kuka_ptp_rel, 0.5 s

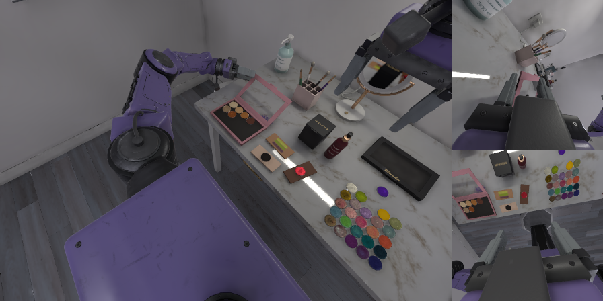R joints 130 2 87 71 84 126 -153, 418 73 373, 0 0 -100, 0 -100 0, 94. L joints 82 66 55 47 56 -90 -39, 584 500 86, 63 -77 -14, -38 -45 81, 44. Torso joints 648. Camera 91 52 596, 31 39 -87, 78 -62 0

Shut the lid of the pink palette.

L: PTP_REL {A1 3.47, A2 4.42, A3 0.96, A4 4.26, A5 -4.85, A6 -5.21, A7 -14.49}
